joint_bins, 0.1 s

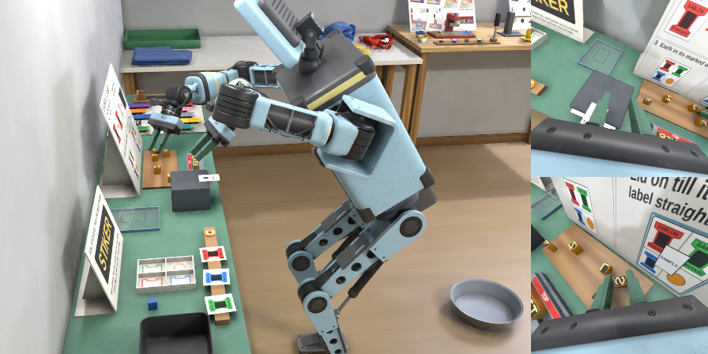R joints 98 60 -72 100 -89 45 -19, 606 -239 837, 44 56 -70, 79 -61 0, 24. L joints 144 13 -104 125 -117 97 126, 474 44 940, 71 16 -68, 23 -97 1, 33. Torso joints 331. Base. Camera 529 1625 1672, -14 -88 -46, -99 15 2

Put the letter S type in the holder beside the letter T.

128 128 128 128 128 128 128 0 128 128 128 128 128 128 128 77 128 128 128 128
